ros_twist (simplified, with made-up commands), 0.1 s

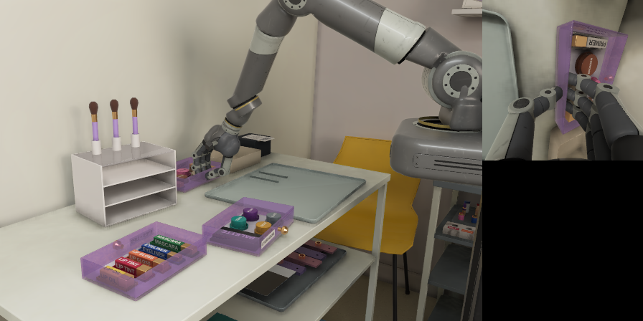R 744 -141 40, 49 -7 -87, 86 -11 50, 0, tips 0 -11 175, 30 11 177, 0 11 177, -30 10 178. Base. Camera 91 1086 460, 38 -88 -26, -92 -40 1

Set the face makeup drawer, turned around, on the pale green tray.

twist: {linear: {x: -0.002, y: 0.010, z: 0.021}, angular: {x: 0.03, y: -0.16, z: 0.00}}
gripper: {position: 0.000}
thumb: {thumb_x: 0.000, thumb_y: 0.000, thumb_z: 0.000}
index: {index_x: 0.000, index_y: 0.000, index_z: 0.000}
middle: {middle_x: 0.000, middle_y: 0.000, middle_z: 0.000}
ring: {ring_x: 0.000, ring_y: 0.000, ring_z: 0.000}
cmd_vel: {linear: {x: 0.000, y: 0.000}, angular: {z: 0.00}}
